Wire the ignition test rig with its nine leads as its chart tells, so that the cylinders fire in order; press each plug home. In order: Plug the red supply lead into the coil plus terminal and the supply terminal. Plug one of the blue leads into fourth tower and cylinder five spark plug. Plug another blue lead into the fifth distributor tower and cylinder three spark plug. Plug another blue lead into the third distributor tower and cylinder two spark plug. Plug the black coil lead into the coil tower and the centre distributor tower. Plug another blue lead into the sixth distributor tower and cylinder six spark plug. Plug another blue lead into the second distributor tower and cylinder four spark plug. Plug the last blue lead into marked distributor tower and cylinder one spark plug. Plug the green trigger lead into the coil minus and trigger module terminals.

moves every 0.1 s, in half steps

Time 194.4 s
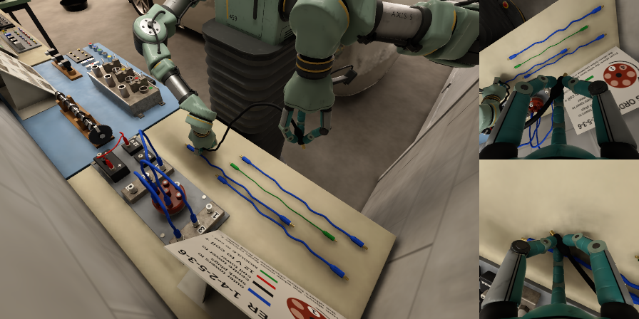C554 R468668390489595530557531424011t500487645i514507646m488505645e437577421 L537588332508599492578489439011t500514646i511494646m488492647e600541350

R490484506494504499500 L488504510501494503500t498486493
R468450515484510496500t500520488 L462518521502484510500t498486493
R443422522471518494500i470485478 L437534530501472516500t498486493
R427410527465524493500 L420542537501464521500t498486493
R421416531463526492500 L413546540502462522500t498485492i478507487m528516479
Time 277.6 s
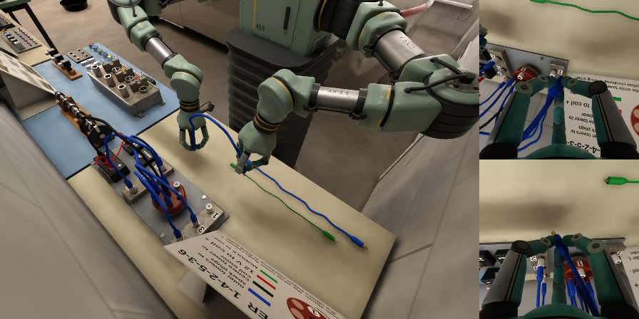C554 R463649376496598480533482407012t500486646i513507645m488507646e423559433 L505624337470595490595530497011t500513646i511494646m487492645e590556323

R470478505483528493500 L434506535504462522500
R470478505483528493500 L434506535504462522500
R469478504481530492500 L433506537503462524500
R470478505481530492500 L433506533502464522500
R470478505481530492500i480491488 L431506525502466522500
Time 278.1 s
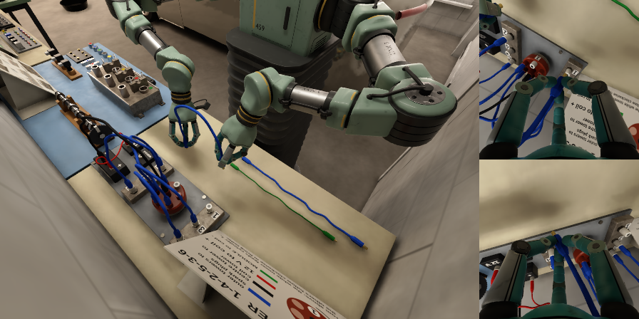C554 R457644376496595468511469406011t500486646i513507645m488507646e417560443 L491626344459590483587544522011t500513646i511493646m487492645e578561322

R470478505481528492500 L430508509501470519500
R470480502481530492500 L427512489502476514500
R471480503481530492500 L425518470502484510500
R471478503481530492500 L422522455501490507500
R476480503485524494500 L422528450
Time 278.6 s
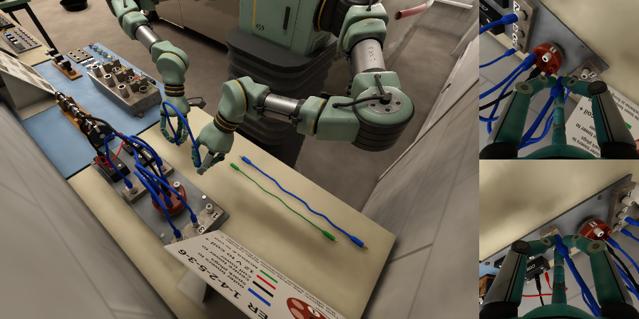C554 R450640376493590457489456411012t500486646i513507645m488507646e413562452 L475630339454586478579551535011t500513646i511493646m487492645e566566324

L422530450t500484491i475511483m524511485
L429532458t500482489i472512480m526513482
L437532465t500480487i470514477m528514479
L450530474t500480488
L463526481
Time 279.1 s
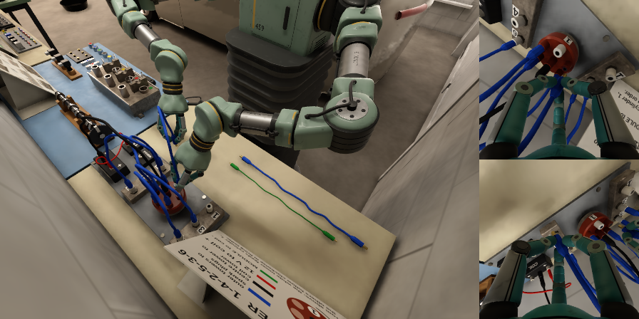C554 R449639376492589455485454412012t500486646i513507645m488507646e412562454 L460637330454586478578551535010t500512645i511494646m487492645e556572327

L474518489t500486493i476510485m523511486
L487510495t500488493i478509486m521510487
Lt500487493
hold
Ri480492488m522489486
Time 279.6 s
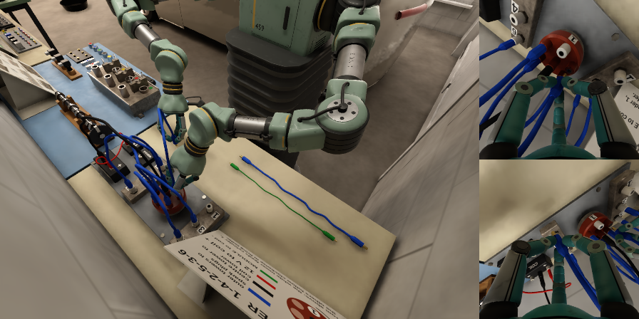C554 R449639376492589455485454412012t500486646i513507645m488507646e412562454 L458640329454586478578551535011t500513645i511494646m487492645e553574328

hold
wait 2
R502498501 L504498500
R504498500
hold
R504498500
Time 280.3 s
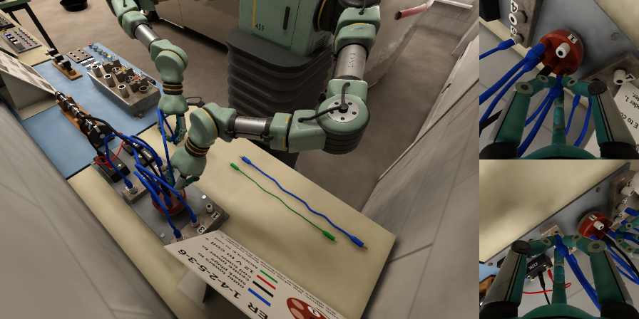C554 R449640376492589455485454412012t500487646i513507645m488507646e412562454 L458640329454586478578551535011t500513645i511494646m487492645e553574328

hold
hold
hold
L503498504505492494500
L503500504512486490500e472482506
L503502504512486490500
